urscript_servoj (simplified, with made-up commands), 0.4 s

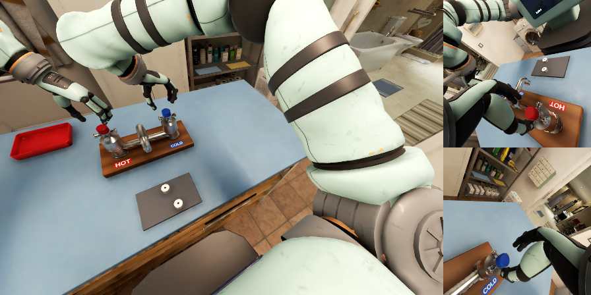R joints 129 31 -112 78 142 -117 173, 558 -91 176, 0 -1 -100, 29 -96 0, 44, tips 13 11 104, 20 67 105, 5 68 105. L joints 86 33 -37 58 151 -131 -23, 561 88 176, 0 -1 -100, 47 88 -1, 44, tips 13 -11 105, 20 -67 105, 5 -67 105. Torso joints 212. Base. Camera 150 -39 466, 49 -36 -79, -49 -87 8
right: servoj([2.2537, 0.5426, -1.9537, 1.3552, 2.4825, -2.0403, 3.0203])
right: rq_move(116)
right: set_thumb([0.013, 0.011, 0.104])
right: set_index([0.020, 0.067, 0.105])
right: set_middle([0.005, 0.068, 0.105])
left: servoj([1.5088, 0.5804, -0.6424, 1.0205, 2.6342, -2.2912, -0.4095])
left: rq_move(117)
left: set_thumb([0.013, -0.011, 0.105])
left: set_index([0.020, -0.067, 0.105])
left: set_middle([0.005, -0.067, 0.105])
set_torso([0.212])
set_base([0.000, 0.000, 0.0000])

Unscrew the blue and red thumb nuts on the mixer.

right: servoj([2.2641, 0.5314, -1.9817, 1.3455, 2.4956, -2.0195, 3.0229])
right: rq_move(115)
right: set_index([0.020, 0.068, 0.105])
left: servoj([1.5145, 0.5735, -0.6505, 1.0038, 2.6435, -2.3112, -0.4199])
left: rq_move(115)
left: set_thumb([0.013, -0.011, 0.104])
left: set_index([0.020, -0.068, 0.105])
left: set_middle([0.005, -0.068, 0.105])
set_base([0.000, 0.000, 0.0001])
